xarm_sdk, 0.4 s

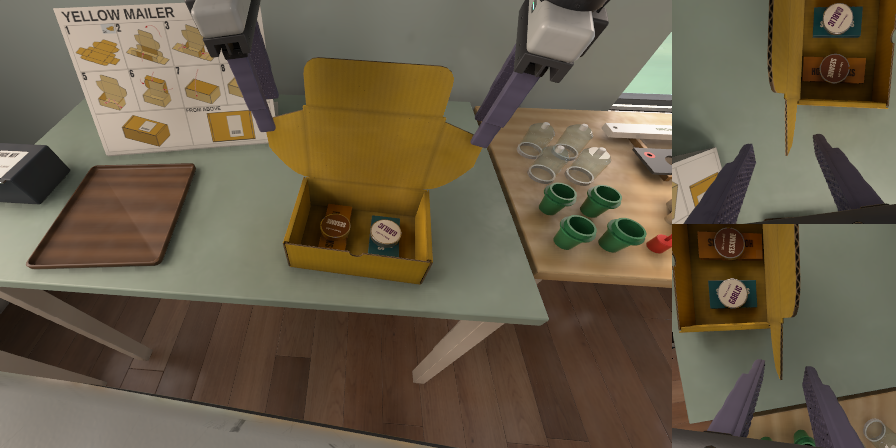R 552 -149 223, 14 8 -99, 97 -19 12, 44. L 553 181 223, 14 -9 -99, -98 -18 -12, 66. Base. Head 8 53. Camera 144 11 482, 60 9 -80, 15 -99 0
right.set_servo_cartesian([552.1, -149.0, 222.7, 173.0, -6.0, 79.7])
right.set_gripper_position(291)
left.set_servo_cartesian([553.0, 180.7, 223.0, -173.2, -6.3, -80.2])
left.set_gripper_position(438)
base.move(0.0, 0.0, 0.0)
head.move(8.5, 52.7)

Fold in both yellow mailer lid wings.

right.set_servo_cartesian([551.7, -139.6, 197.1, 172.9, -6.1, 79.7])
left.set_servo_cartesian([551.8, 170.7, 197.3, -173.1, -6.5, -80.3])
left.set_gripper_position(295)
base.move(-0.1, 0.0, 0.0)
head.move(8.4, 52.7)
